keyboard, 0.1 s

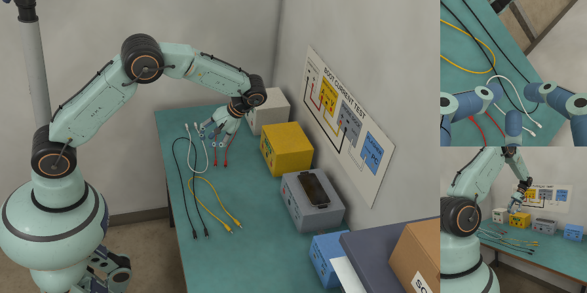R -18 883 1081, -52 85 12, -47 -40 79, 25, tips 0 -21 147, 17 10 147, -17 10 147. Base. Camera 1119, 1 65 76, 100 -2 0

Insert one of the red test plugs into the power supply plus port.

> d5 f7 w14 q6 l2
